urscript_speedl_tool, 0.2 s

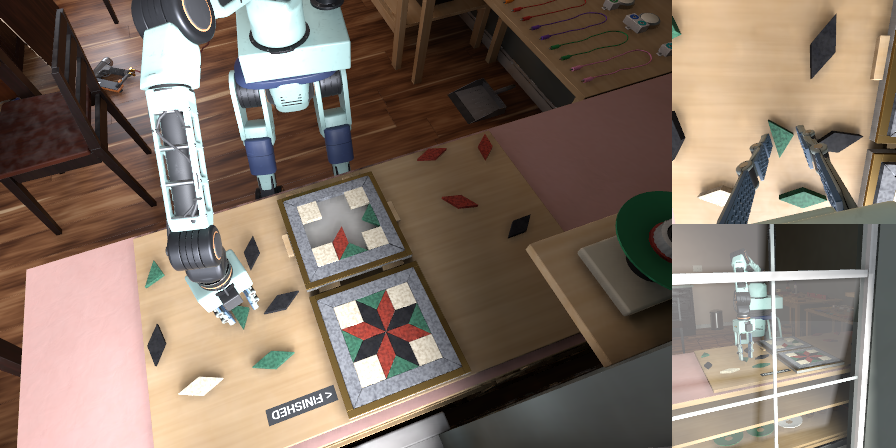R -240 830 289, 0 100 0, 81 0 59, 44. Base. Camera 870, -4 86 51, 100 4 0

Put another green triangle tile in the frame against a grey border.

speedl(in_tool([0.000, 0.001, 0.014, 0.00, 0.00, 0.00]), a=5)
rq_move(173)
set_base([0.000, 0.000, 0.00])
